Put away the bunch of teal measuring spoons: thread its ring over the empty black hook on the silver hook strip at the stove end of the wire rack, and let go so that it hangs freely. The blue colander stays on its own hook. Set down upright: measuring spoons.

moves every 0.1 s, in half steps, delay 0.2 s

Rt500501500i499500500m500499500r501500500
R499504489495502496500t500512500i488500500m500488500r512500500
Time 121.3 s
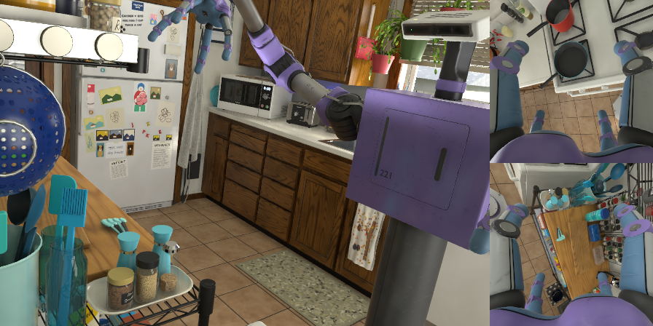C515 R465502541473582449406490533195t500390679i609500679m500609679r391500679 L599546350469581451410491542195t500610679i610500679m500390679r390500679

R498512470489502490500
R498522444480504483500t500510499i489500499m500489499r511500499
R499530422473508474500t500506499i490500499m500490499r510500499
R503534398464510463500t500505500i489500500m500489500r511500500
R505538379457512452500t500506500i488500500m500488500r512500500
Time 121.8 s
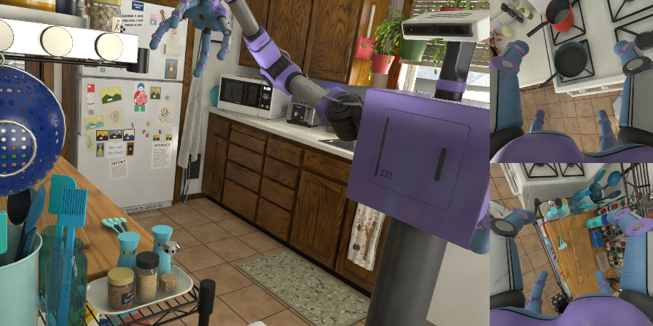C515 R465505533480579442407502536173t500403679i596500679m500596679r404500679 L599546350469581451410491542195t500610679i610500679m500390679r390500679

R510540370453512444500t500507500i487500500m500487500r513500500
R511538367452512442500t500508500i488500500m500488500r512500500
R512536371455512440500t500508500i488500500m500488500r512500500
R511534379457512441500t500509500i488500500m500488500r512500500
R510532389458512444500t500509500i488500500m500488500r512500500
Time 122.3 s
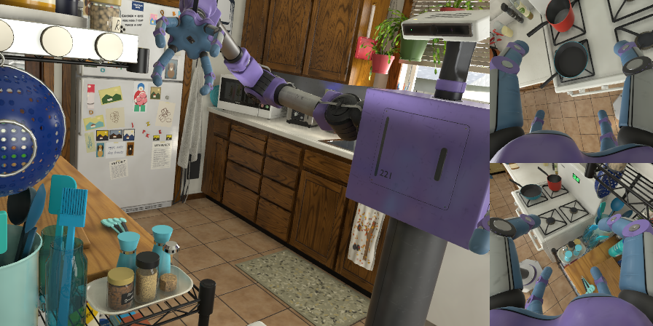C515 R468515500504555417425557534143t500414679i577500679m500577679r423500679 L599546350469581451410491542195t500610679i610500679m500390679r390500679

R507530405461514447500t500510500i488500500m500488500r512500500
R503530415462516449500t500510500i488500500m500488500r512500500
R499530422462516449500t500512500i488500500m500488500r512500500
R496532431462518449500t500512500i488500500m500488500r512500500
R493532441463520447500t500512500i488500500m500488500r512500500
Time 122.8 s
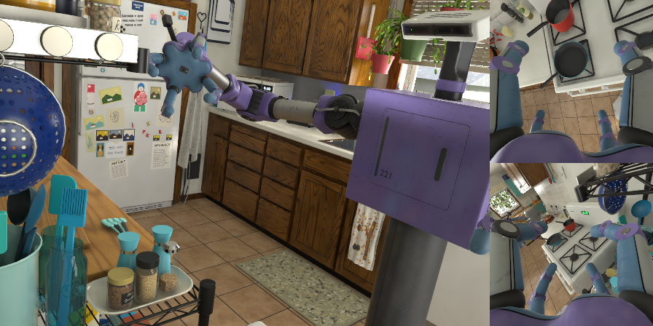C515 R471522474511519402468594514110t500429679i559500679m500559679r441500679 L599546350469581451410491542195t500610679i610500679m500390679r390500679

R488534454463524445500t500512500i488500500m500488500r512500500
R484534465464528444500t500512500i488500500m500488500r512500500
R480536478466528444500t500512500i489500500m500489500r511500500
R479532493469526449500t500512500i495500500m500495500r505500500
R476530502472526452500t500512500i496500500m500496500r504500500
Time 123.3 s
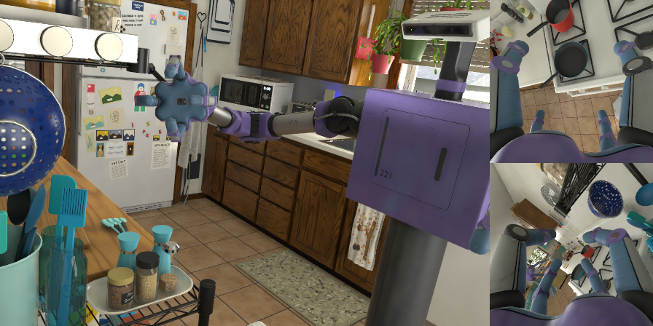C515 R467530461491484402517597483073t500449679i542500679m500542679r458500679 L599546350469581451410491542195t500610679i610500679m500390679r390500679

R477532505480522459500t500501500i496500499m500496499r504500499
R485524506487516475500t500506497i485500495m500485495r515500495
R492512506491510484500t500502499i498500499m500498499r502500499
R496504507493506489500t500510497i491500496m500491496r509500496
R495506509493506489500t500514495i485500492m500485492r515500492
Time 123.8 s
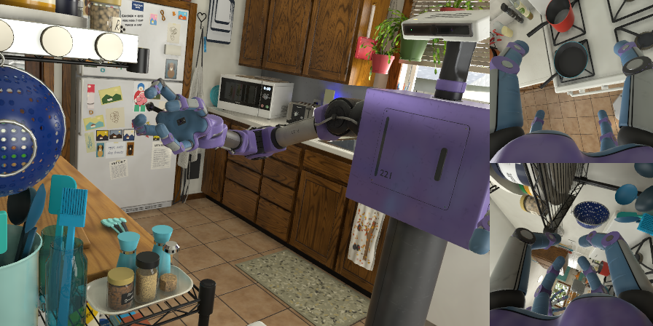C515 R461536462466472410542581459049t500461677i530500677m500530677r470500677 L599546350469581451410491542195t500610679i610500679m500390679r390500679

R494508511493506489500t500498502i506500503m500506503r494500503
R495508509493506489500t500495504i511500505m500511505
R493508508493506489500r486500506
R493508508493506489500t500499501
R494508506495506490500
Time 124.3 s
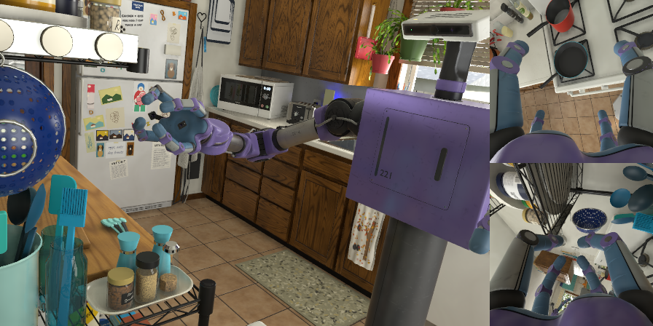C515 R459538464458470414548573451048t500464679i532500678m500532678r468500678 L599546350469581451410491542195t500610679i610500679m500390679r390500679

R494508506495506490500
R494508506493506489500
R490512511491508484500
R480528529481518464500
R466546550466528444500
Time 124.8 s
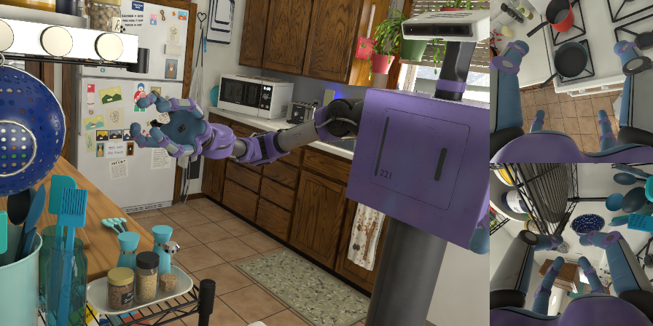C515 R457540466450470419552565444051t500464679i535500679m500535679r465500679 L599546350469581451410491542195t500610679i610500679m500390679r390500679

R459558564459534433500
R456560569456536430500
R457562570453534432500
R456566569451534433500
R454568567450534435500
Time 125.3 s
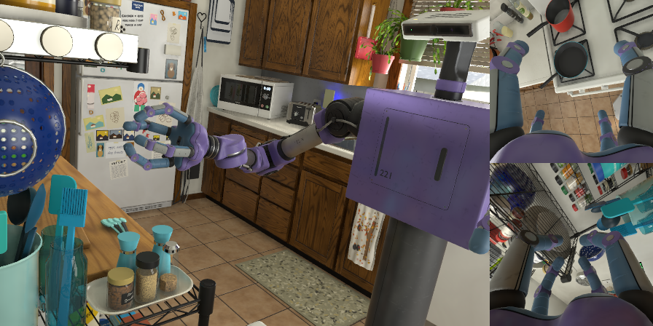C515 R447554481419482444555511417051t500464679i535500679m500535679r465500679 L599546350469581451410491542195t500610679i610500679m500390679r390500679

R451570564448536436500
R448572561447538438500
R446576560446538440500
R444580559446540440500
R444582559448544442500
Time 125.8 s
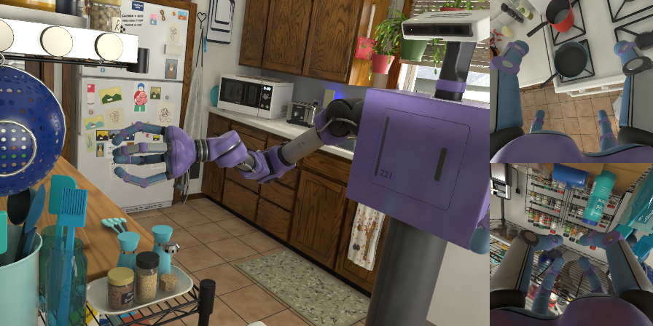C515 R433573499405515473516447416051t500464679i535500679m500535679r465500679 L599546350469581451410491542195t500610679i610500679m500390679r390500679

R449582559451548444500
R452582560453548444500
R460576556458548448500
R469568553465546454500
R478558545471542461500
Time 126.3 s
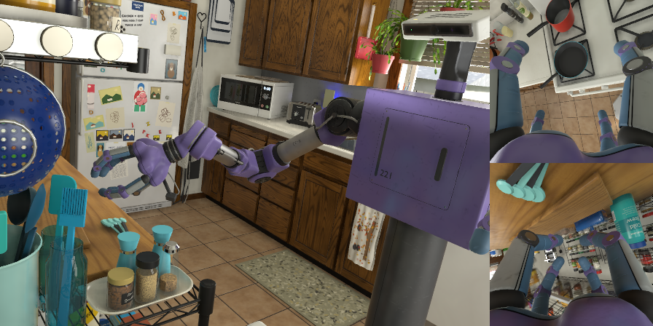C515 R420597515416555494453424455051t500464679i535500679m500535679r465500679 L599546350469581451410491542195t500610679i610500679m500390679r390500679

R484548541475536466500
R489538532480530470500
R494530525485526476500
R496522518487520483500
R500516513491514489500
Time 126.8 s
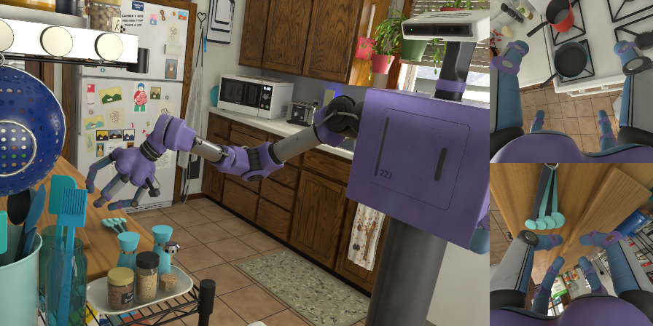C515 R416611526438578502422438494051t500464679i535500679m500535679r465500679 L599546350469581451410491542195t500610679i610500679m500390679r390500679

R499506508496508492500
hold
hold
hold
R501502498500498500500
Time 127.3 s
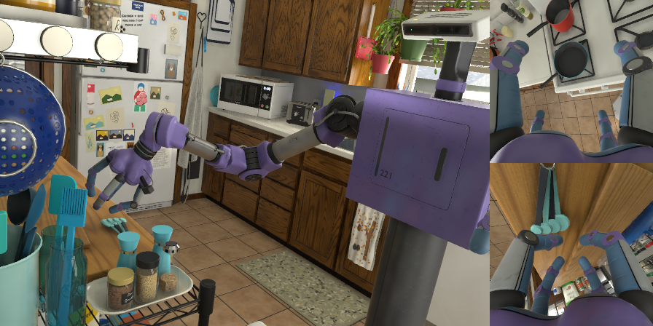C515 R416614528444583503417444505051t500464679i535500679m500535679r465500679 L599546350469581451410491542195t500610679i610500679m500390679r390500679

R501508496500496500500
R501510496499496502500
R501510496499496502500
R501510496500496500500
R499510496500496500500
R499512496500496500500
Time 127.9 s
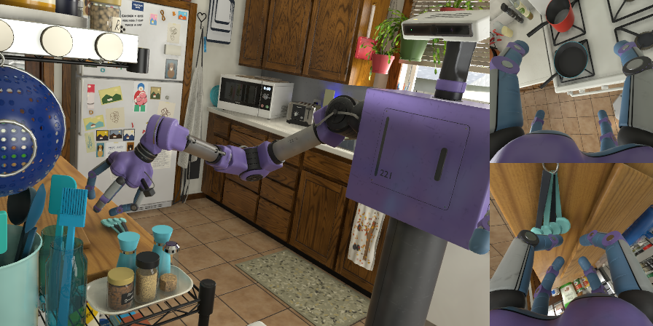C515 R416616528444583502417444503051t500464679i535500679m500535679r465500679 L599546350469581451410491542195t500610679i610500679m500390679r390500679

R501512496500496500500
R501512498
R500510500
R500510500
R500510500
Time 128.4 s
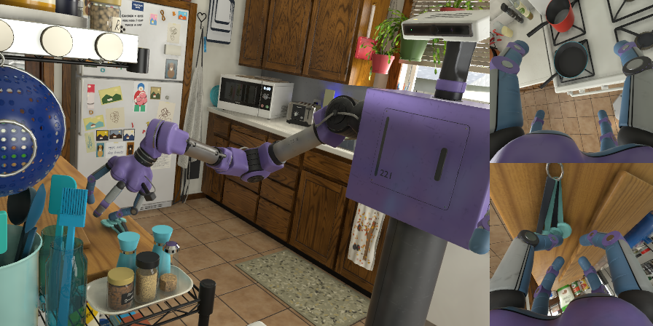C515 R416618527444583500417444500051t500464679i535500679m500535679r465500679 L599546350469581451410491542195t500610679i610500679m500390679r390500679

R500510500
R500498500t500496502
Rt500494502
Rt500494502
Rt500495502
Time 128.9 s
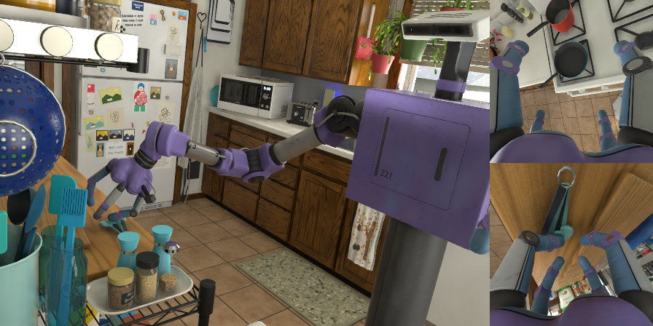C515 R417620527444583500417444500048t500468677i535500679m500535679r465500679 L599546350469581451410491542195t500610679i610500679m500390679r390500679

hold
Rt500495502
R504502501500502500500
R508504507501506498500t500495502
R513504511501510496500t500494502
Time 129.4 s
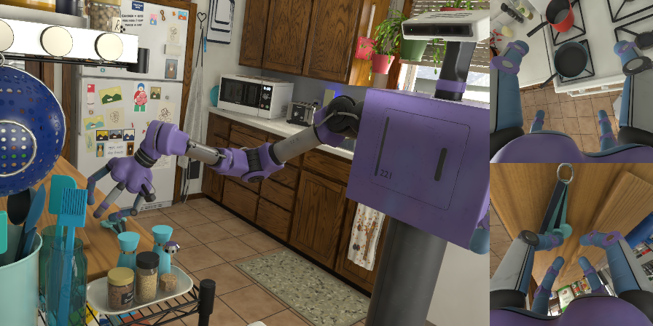C515 R416619527444583500417444500050t500465678i535500679m500535679r465500679 L599546350469581451410491542195t500610679i610500679m500390679r390500679

R516504514499514496500
R520504517499516496500
R521504518500518494500
R521504518500518494500
R520504517500516494500t500494502
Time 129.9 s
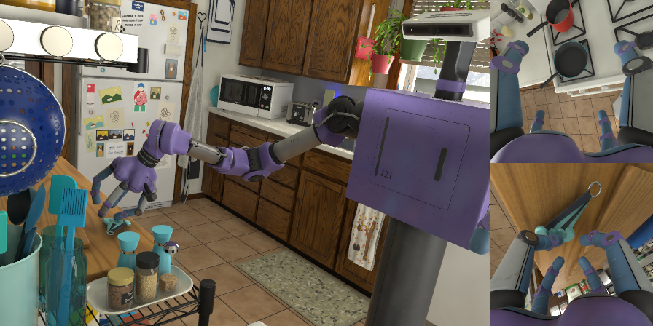C515 R420619530446584505416446508050t500465678i535500679m500535679r465500679 L599546350469581451410491542195t500610679i610500679m500390679r390500679

R517504518499516496500
R516504516499514496500t500494502
R511506510501510496500t500494502
R507504504
hold
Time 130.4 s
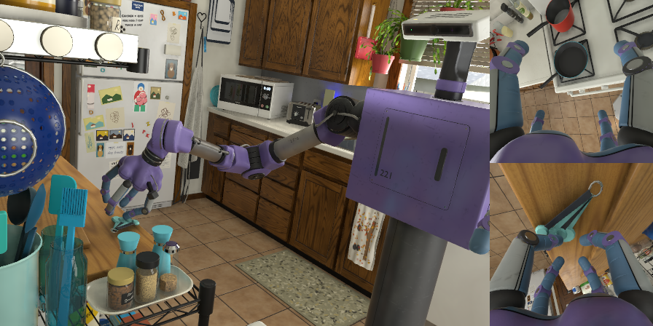C515 R425619534451587511416450521051t500465679i535500679m500535679r465500679 L599546350469581451410491542195t500610679i610500679m500390679r390500679

hold
hold
hold
R502504507500502500500
R506504515500504500500
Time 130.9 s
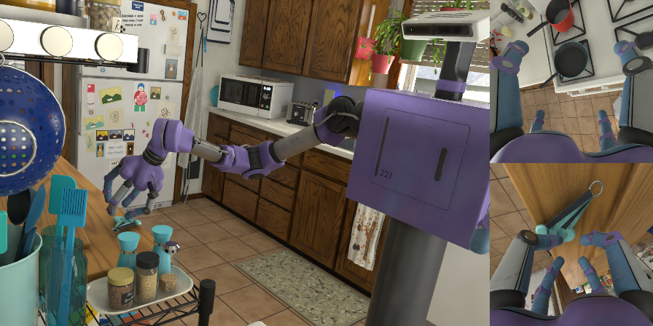C515 R426619535452587513416451522051t500464679i535500679m500535679r465500679 L599546350469581451410491542195t500610679i610500679m500390679r390500679

R508504520500504500500
R508504520500504500500t500494503
R506504521500506500500
R506504519
R507502517500504500500
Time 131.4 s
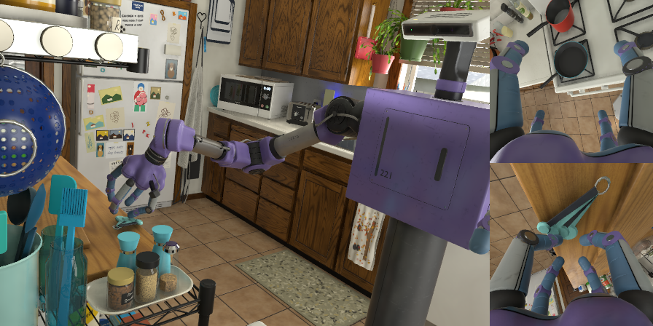C515 R427620538453587514417451525052t500464679i535500679m500535679r465500679 L599546350469581451410491542195t500610679i610500679m500390679r390500679

R506500515500504500500
R502496507t500502498
R500494500t500505498
R499484497t500505498
R499476497
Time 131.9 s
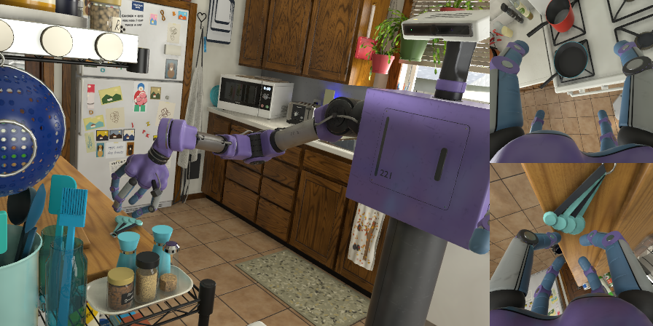C515 R429620542453587516418451528056t500459681i535500679m500535679r465500679 L599546350469581451410491542195t500610679i610500679m500390679r390500679

R498482499
hold
R500500500
hold
hold
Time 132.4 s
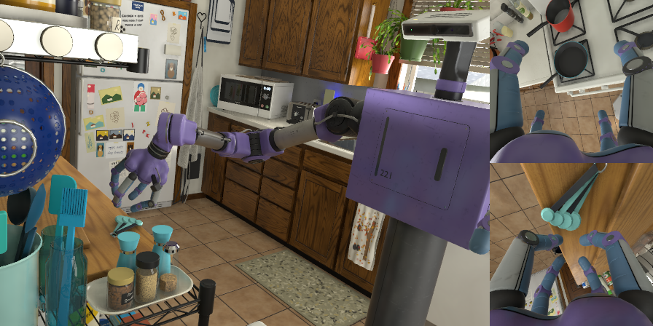C515 R428616541453587515418451528052t500464679i535500679m500535679r465500679 L599546350469581451410491542195t500610679i610500679m500390679r390500679

R499500491
R496500480
R494502466
R493504458
R492508455
R494512462
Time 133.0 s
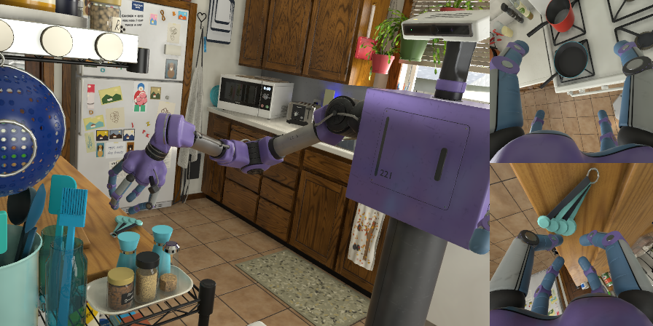C515 R428616536454587515417451528051t500464679i535500679m500535679r465500679 L599546350469581451410491542195t500610679i610500679m500390679r390500679

R497514478
R500516494
R500514500
R501510503
R503506505
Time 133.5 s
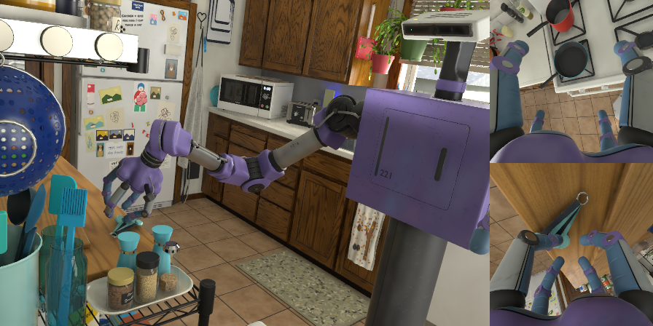C515 R427620530454587516418451528051t500465679i535500679m500535679r465500679 L599546350469581451410491542195t500610679i610500679m500390679r390500679

R503504509t500497501
R506504515t500496501
R509502518
R508502520t500495502
R508504520t500495502
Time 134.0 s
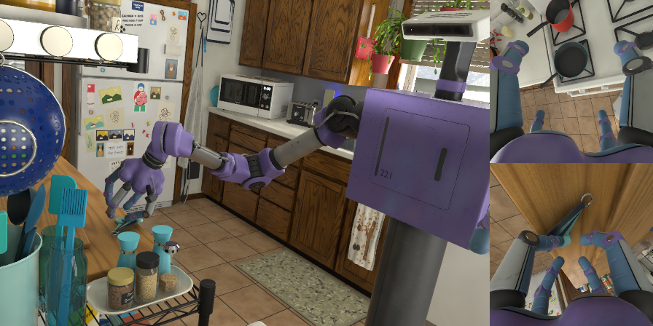C515 R428620532453587516418451528048t500467678i535500679m500535679r465500679 L599546350469581451410491542195t500610679i610500679m500390679r390500679

R508504522t500494502
R508504520
R506502515t500494503
R505502510t500494503
R503502505t500494503
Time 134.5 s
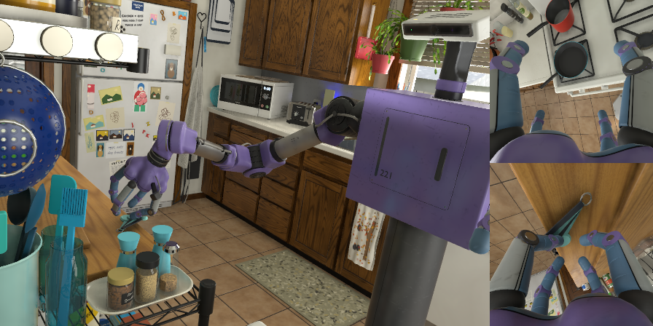C515 R430620537453587515418451528050t500466678i535500679m500535679r465500679 L599546350469581451410491542195t500610679i610500679m500390679r390500679

R499498502
R496484499t500494502
R497474497
R499478497t500501499
Rt500504498
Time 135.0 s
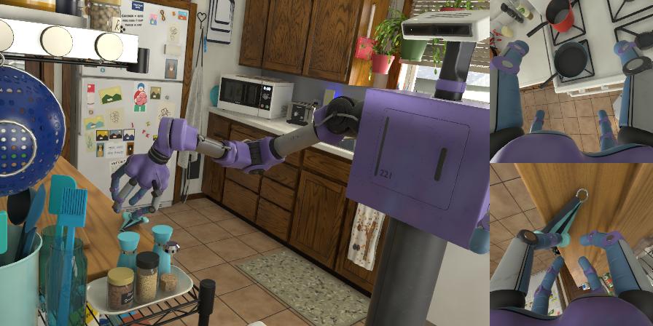C515 R430618537453587515418451528056t500460681i535500679m500535679r465500679 L599546350469581451410491542195t500610679i610500679m500390679r390500679

Rt500505498
Rt500503499
R502500501501500503500
R509496505505502510500
R520492511509504522500
R531490515514504534500
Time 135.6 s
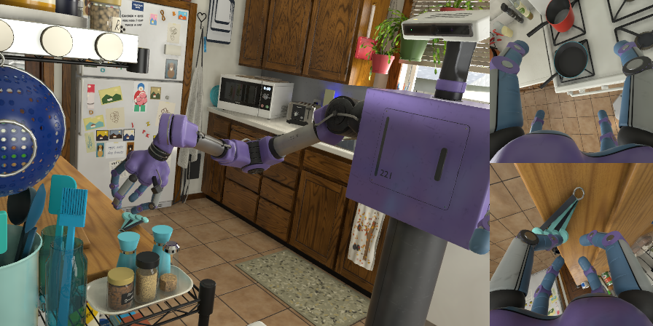C515 R430616537453587516418450528052t500464679i535500679m500535679r465500679 L599546350469581451410491542195t500610679i610500679m500390679r390500679

R540488518515504543500
R543494517516500546500
R543500517516494546500
R540506513515488543500
R537510510514482539500
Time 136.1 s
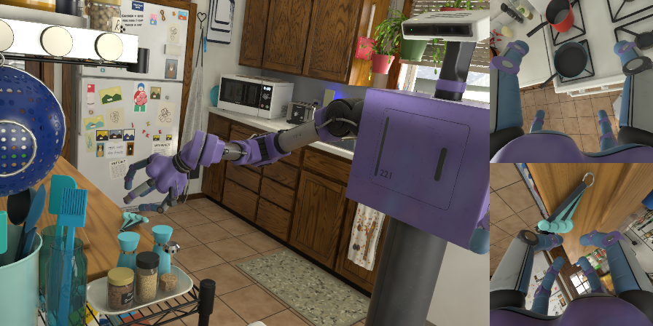C515 R437613541429565527439424523051t500464679i535500679m500535679r465500679 L599546350469581451410491542195t500610679i610500679m500390679r390500679

R535514510513480536500
R531518508512476534500
R527522507512474534500
R525524506510472533500
R523528508509468530500
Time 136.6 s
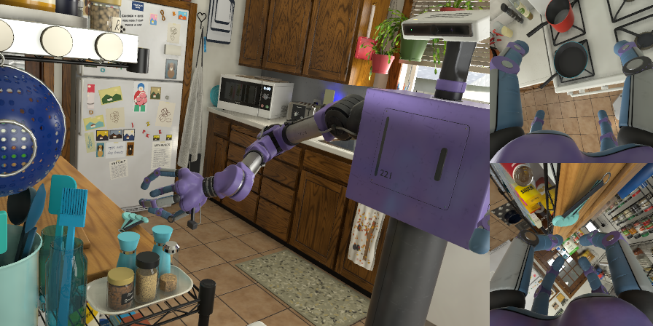C515 R446615544408532520468405505051t500464679i535500679m500535679r465500679 L599546350469581451410491542195t500610679i610500679m500390679r390500679

R518532508509464530500
R513534506509462528500
R510534508508460526500
R504534506507460523500
R500534506506460521500
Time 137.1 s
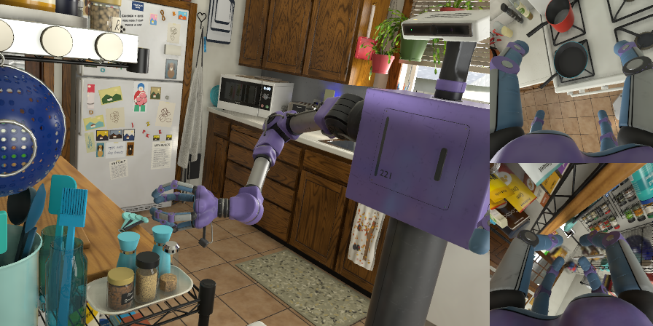C515 R452621545400504492497400491051t500464679i535500679m500535679r465500679 L599546350469581451410491542195t500610679i610500679m500390679r390500679

R498532506504462518500
R491530501505464516500
R486526497505468516500
R477516492504476512500
R470506488502484507500
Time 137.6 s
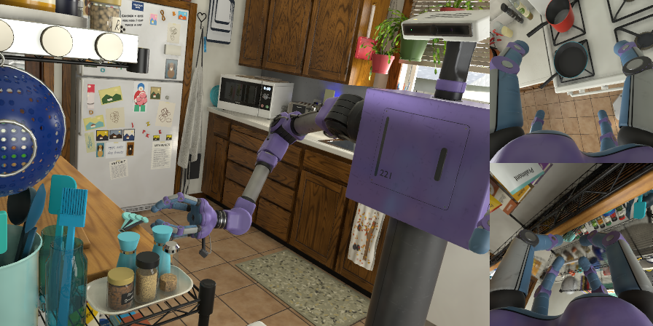C515 R453629545410487458519402489051t500464679i535500679m500535679r464500679 L599546350469581451410491542195t500610679i610500679m500390679r390500679

R470498483
R473494485
R480494489
R485496493
R493498496
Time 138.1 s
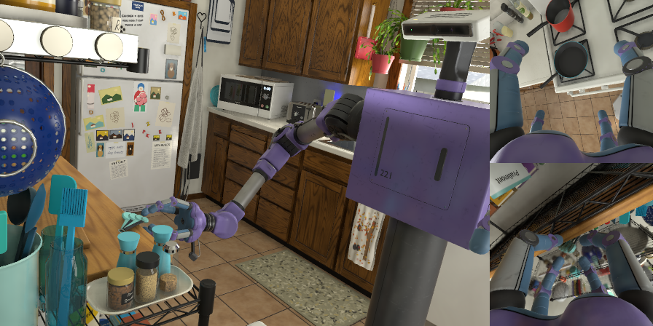C515 R447631541417483447526404490051t500464679i535500679m500535679r464500679 L599546350469581451410491542195t500610679i610500679m500390679r390500679

hold
hold
hold
Rt500508502m500494501
Rt500509502
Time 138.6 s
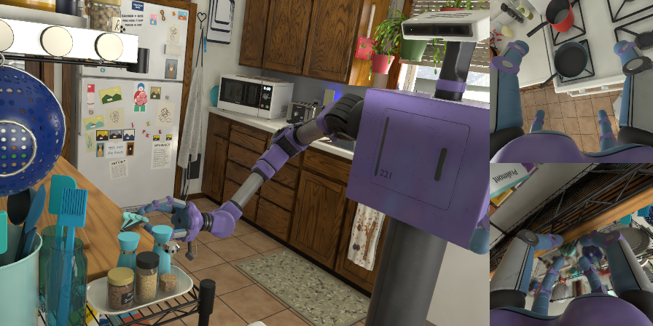C515 R445630540417483447526404490051t500464679i535500679m500535679r464500679 L599546350469581451410491542195t500610679i610500679m500390679r390500679

Rt500509501m500494500
Rt500509500m500494500
Rt500509500m500494500
Rt500509500m500494500
Rt500510498m500494500
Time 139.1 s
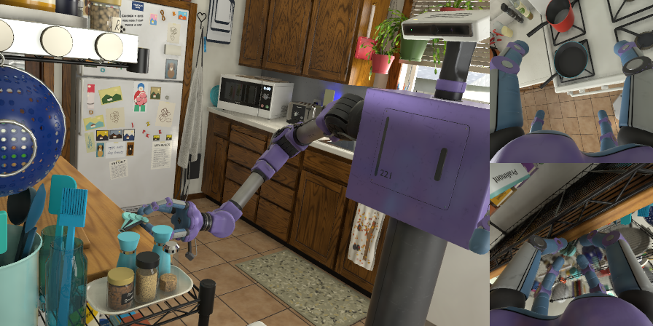C515 R445630540417483447526404490032t500477681i535500679m500528680r464500679 L599546350469581451410491542195t500610679i610500679m500390679r390500679

Rt500511497m500494500
Rm500494500
Rm500494499
Rt500503499m500494499
Rt500504498m500494499
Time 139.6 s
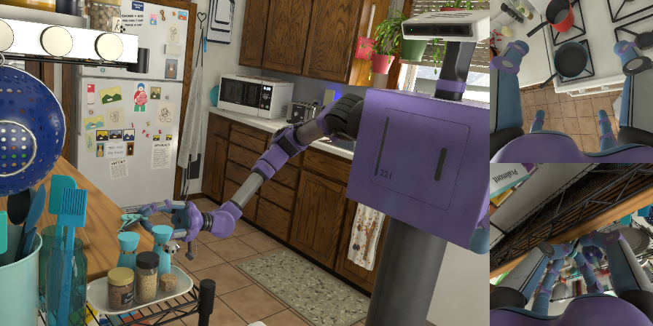C515 R445630540417483447526404490009t500491678i535500679m500520680r464500679 L599546350469581451410491542195t500610679i610500679m500390679r390500679

Rt500505497m500494499
Rt500506497m500487493
hold
hold
hold
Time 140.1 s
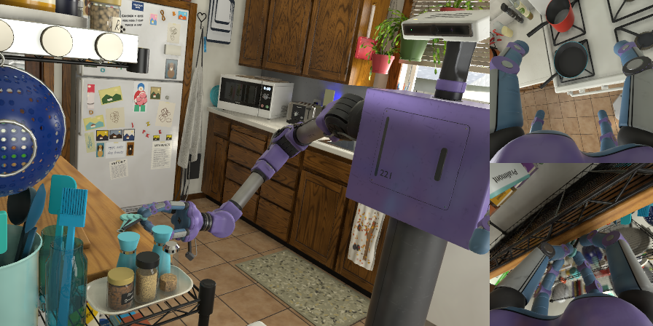C515 R445630540417483447526404490005t500492678i535500679m500516680r464500679 L599546350469581451410491542195t500610679i610500679m500390679r390500679

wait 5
R500488500499500502500
R501472498498504506500
R504452489494508506500
R511436474490512505500
R524422449487512500500
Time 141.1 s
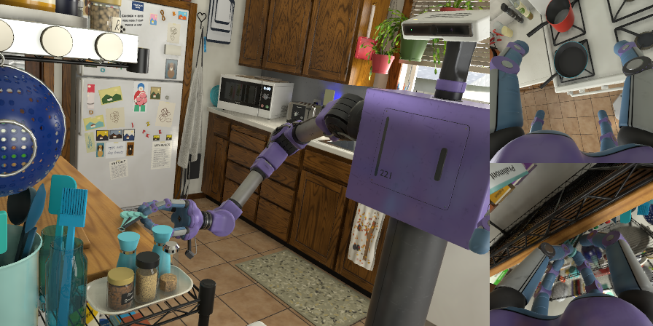C515 R445627540417481448528404490005t500492678i535500679m500516680r464500679 L599546350469581451410491542195t500610679i610500679m500390679r390500679

R535414427482512496500
R537410415480510489500
R532406412480508485500
R522408404484502480500
R514410403483496475500
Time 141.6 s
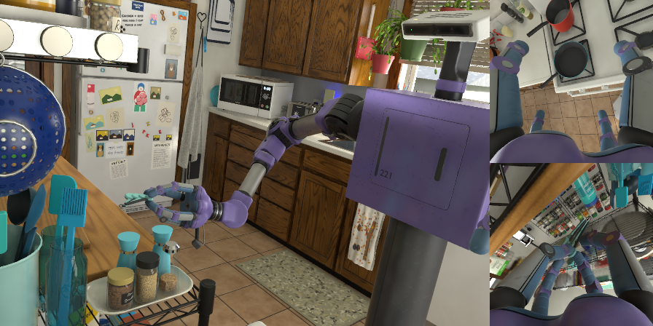C515 R451607526411478460524403500005t500492678i535500679m500516680r464500679 L599546350469581451410491542195t500610679i610500679m500390679r390500679

R504416400482488473500
R498420398482482473500
R499422396479476474500
R502424395477472473500
R503426396474468477500
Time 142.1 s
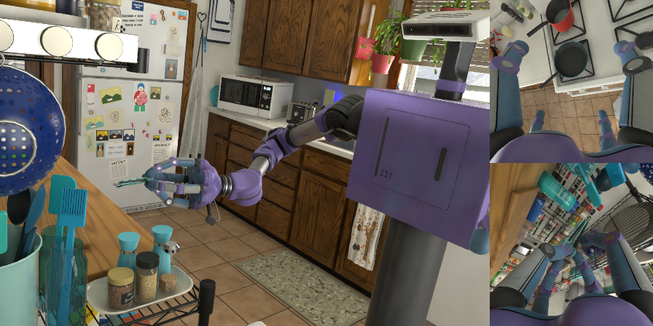C515 R454584500410492458501401516005t500492678i535500679m500516680r464500679 L599546350469581451410491542195t500610679i610500679m500390679r390500679

R506426394469464479500
R509432398466462482500
R512436401463462483500
R513446405463464483500
R512452407463466483500
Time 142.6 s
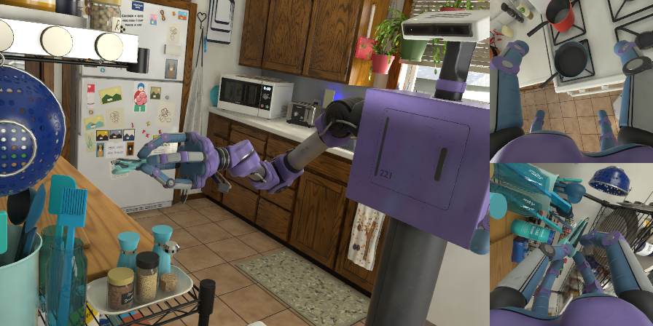C515 R456565472424496435474411536005t500492678i535500679m500516680r464500679 L599546350469581451410491542195t500610679i610500679m500390679r390500679

R510460408461466485500
R508464408461466485500
R503466408461468485500
R503468408459470484500
R500472413461474485500
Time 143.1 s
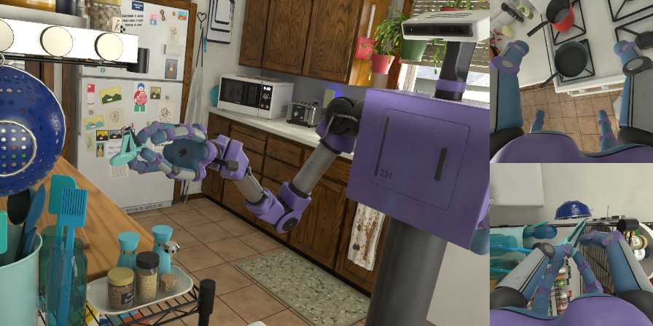C515 R460551446446479419448432552005t500492678i535500679m500516680r464500679 L599546350469581451410491542195t500610679i610500679m500390679r390500679

R494478418463478485500
R491482427467482485500
R490484435471484486500
R491484444475486487500
R491488451479490487500
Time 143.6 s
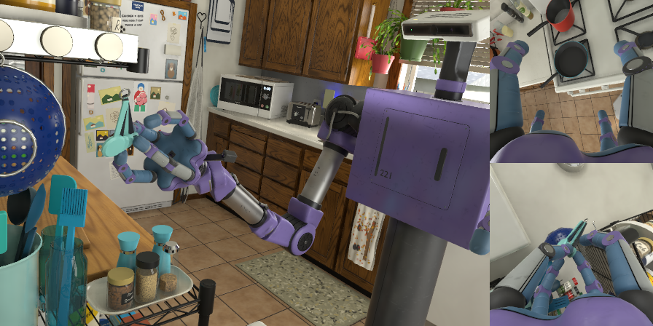C515 R460541424459457420429459558005t500492678i535500679m500516680r464500679 L599546350469581451410491542195t500610679i610500679m500390679r390500679

R493490459483492488500
R494492466486494491500
R494494475490496492500
R496496482493496496500
R499498489495498496500
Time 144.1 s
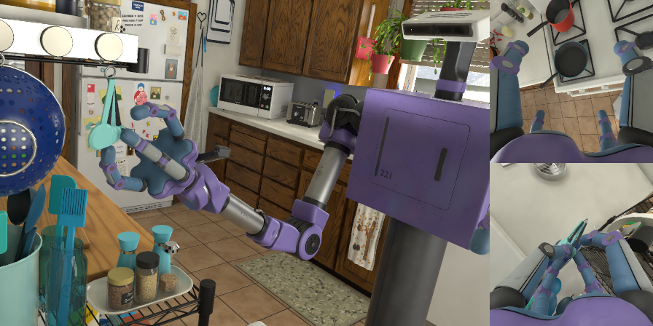C515 R459537412462446425421478557005t500492678i535500679m500516680r464500679 L599546350469581451410491542195t500610679i610500679m500390679r390500679

hold
hold
hold
R495498503497500503500
R492498506494498506500
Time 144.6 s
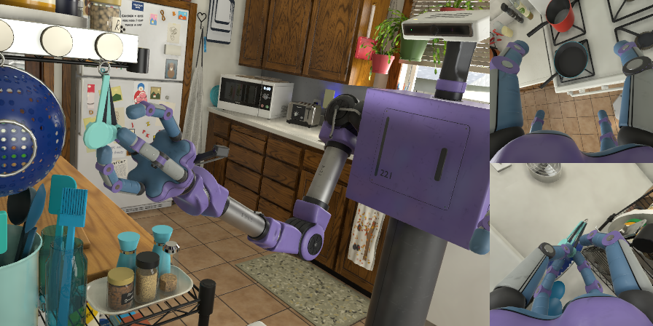C515 R458537409461444427419483556005t500492678i535500679m500516680r464500679 L599546350469581451410491542195t500610679i610500679m500390679r390500679

R486498510491498508500
R485496514491498508500
R484496516492498506500
R486498516
R486500516
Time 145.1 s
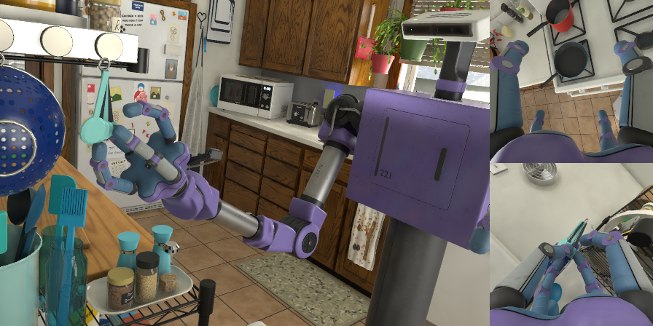C515 R456536411465439429419482556005t500492678i535500679m500516680r464500679 L599546350469581451410491542195t500610679i610500679m500390679r390500679

R489500515
R489500513
R489502513
R492502512
R492502510
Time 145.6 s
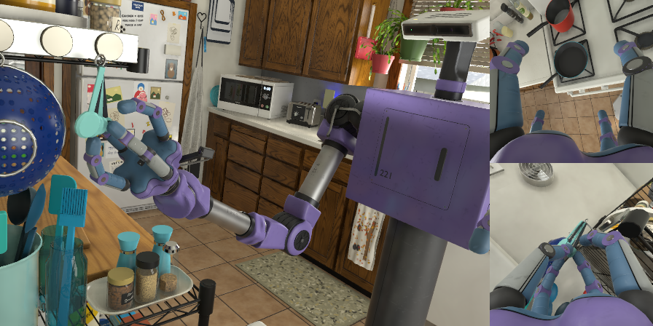C515 R452536416466437430419482556005t500492678i535500679m500516680r464500679 L599546350469581451410491542195t500610679i610500679m500390679r390500679

R493504508
R496506507
R499508504
R500506500
hold
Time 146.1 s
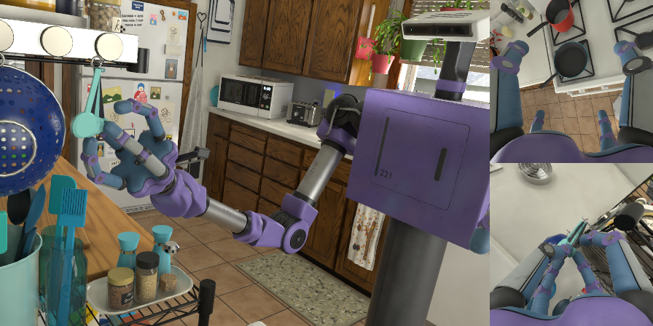C515 R450537418466437430419482556005t500492678i535500679m500516680r464500679 L599546350469581451410491542195t500610679i610500679m500390679r390500679

hold
hold
Rt500492500m500506500
hold
Rt500492500m500506500
